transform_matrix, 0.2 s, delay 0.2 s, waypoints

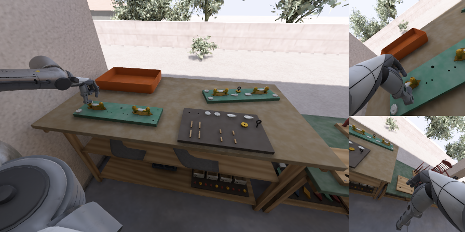R 501 -450 255, 0 0 -100, 100 0 0, 104, tips 9 -10 133, 25 112 135, 7 113 135, -11 113 131. L 456 704 103, 7 -4 -100, -94 -34 -6, 20, tips 16 -26 123, 17 -75 124, 7 -47 80, -11 -44 71. Base. Head 29 39. Camera 127 43 482, 68 38 -63, 49 -87 0
right matrix: 0.001 1.000 -0.002 0.501 1.000 -0.001 0.000 -0.450 0.000 -0.002 -1.000 0.255; gripper: 0.104; thumb: 0.009 -0.010 0.133; index: 0.025 0.112 0.135; middle: 0.007 0.113 0.135; ring: -0.011 0.113 0.131
left matrix: 0.339 -0.938 0.073 0.456 -0.939 -0.343 -0.040 0.704 0.063 -0.055 -0.997 0.103; gripper: 0.020; thumb: 0.016 -0.026 0.123; index: 0.017 -0.075 0.124; middle: 0.007 -0.047 0.080; ring: -0.011 -0.044 0.071
base: 0.000 0.000 0.000
head: 0.513 0.674

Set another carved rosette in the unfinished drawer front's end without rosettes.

right matrix: 0.001 1.000 -0.002 0.501 1.000 -0.001 0.001 -0.451 0.001 -0.002 -1.000 0.255
left matrix: 0.337 -0.938 0.077 0.504 -0.939 -0.341 -0.041 0.612 0.065 -0.059 -0.996 0.103; thumb: 0.015 -0.026 0.123; middle: 0.007 -0.047 0.078
head: 0.511 0.675
